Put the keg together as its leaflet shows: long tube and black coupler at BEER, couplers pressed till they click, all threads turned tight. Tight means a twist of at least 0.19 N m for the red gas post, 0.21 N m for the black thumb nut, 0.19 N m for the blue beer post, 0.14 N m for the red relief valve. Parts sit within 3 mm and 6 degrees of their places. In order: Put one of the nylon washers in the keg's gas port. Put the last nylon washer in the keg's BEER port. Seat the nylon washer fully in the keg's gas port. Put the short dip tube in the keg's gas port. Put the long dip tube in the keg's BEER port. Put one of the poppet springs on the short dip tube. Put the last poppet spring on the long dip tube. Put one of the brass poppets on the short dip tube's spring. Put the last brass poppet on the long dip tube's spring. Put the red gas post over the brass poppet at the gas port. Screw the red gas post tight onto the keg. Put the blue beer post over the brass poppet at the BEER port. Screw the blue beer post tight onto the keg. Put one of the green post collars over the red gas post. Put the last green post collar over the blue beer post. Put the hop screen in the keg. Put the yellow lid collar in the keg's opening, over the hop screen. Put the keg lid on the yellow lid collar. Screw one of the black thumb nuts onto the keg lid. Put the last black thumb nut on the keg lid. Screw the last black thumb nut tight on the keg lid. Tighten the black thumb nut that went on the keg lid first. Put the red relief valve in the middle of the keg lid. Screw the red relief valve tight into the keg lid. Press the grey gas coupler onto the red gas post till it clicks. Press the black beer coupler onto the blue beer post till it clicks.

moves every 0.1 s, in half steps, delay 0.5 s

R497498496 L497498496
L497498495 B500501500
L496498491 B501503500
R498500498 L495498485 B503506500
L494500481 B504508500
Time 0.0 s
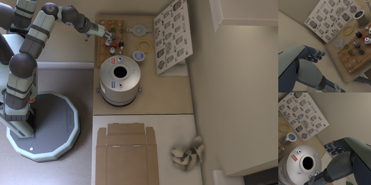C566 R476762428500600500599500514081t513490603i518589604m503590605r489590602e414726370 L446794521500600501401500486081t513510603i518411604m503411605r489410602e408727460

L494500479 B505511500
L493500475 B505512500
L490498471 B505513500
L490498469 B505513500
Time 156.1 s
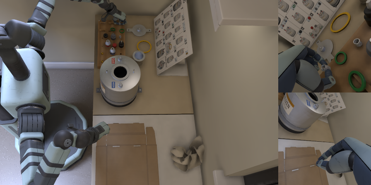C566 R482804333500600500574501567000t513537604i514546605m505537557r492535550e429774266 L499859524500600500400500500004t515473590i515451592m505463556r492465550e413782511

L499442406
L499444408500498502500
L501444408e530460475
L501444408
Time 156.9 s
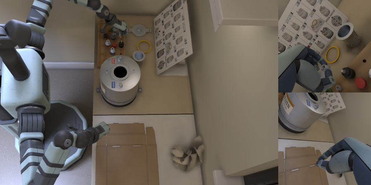C566 R482804333500600500574501567000t513537604i514546605m505537557r492535550e429774266 L501837488500600500400500498004t515473590i515451592m505463556r492465550e413770508

L501444408500498500500
L502446410e534452438
L501450416e531460441
L501458426500500500500e525466444
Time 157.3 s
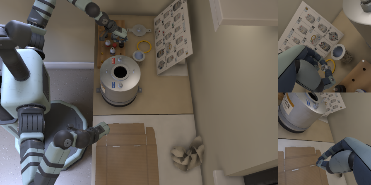C566 R482804333500600500574501567000t513537604i514546605m505537557r492535550e429775267 L502823465500600500400500497004t515473590i515451592m505463556r492465550e421756498

L499482447e522480459
L498504470
L498510488
hold
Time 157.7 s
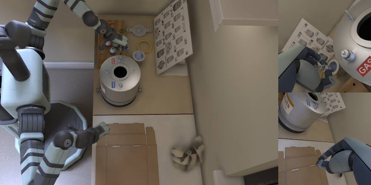C566 R482804333500600500574500567000t513537604i514546605m505537557r492535550e429775267 L503811444500600500400500496004t515473590i515451592m505463556r492465550e428745485

hold
hold
hold
hold
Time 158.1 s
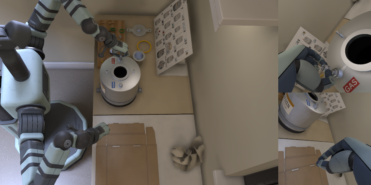C566 R483804332500600500574500567000t513537604i514546605m505537557r492535550e429775266 L503810436500600500400500496004t515473590i515451592m505463556r492465550e431743479

hold
L497500505
hold
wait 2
L498500502502498502500
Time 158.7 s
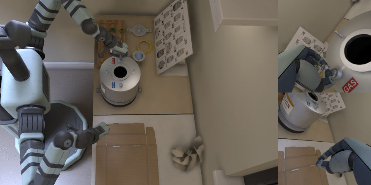C566 R482804333500600500574500567000t513537604i514546605m505537557r492535550e429775266 L503810436500600500400500497004t515473590i515451592m505463556r492465550e431743480

L497502505t500498500i501504498r500500499
L495504505504500501500
L495506503504500501500
L496506503504500501500
L496506503
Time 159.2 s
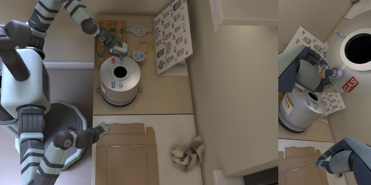C566 R482804333500600500574500567000t513537604i514546605m505537557r492535550e429775266 L503810436500600500400500497004t515473590i515451592m505463556r492465550e431743480

L498504500
L498502500
L496502501
L496502501
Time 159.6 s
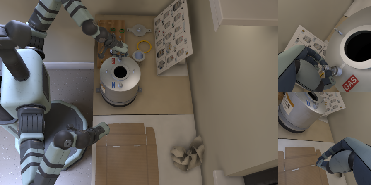C566 R482804333500600500574500567000t513537604i514546605m505537557r492535550e429775266 L503811437499600503400499496004t515474591i516452591m505463556r492465549e432742478

L498502502
L498504502
L498504500
L496506501
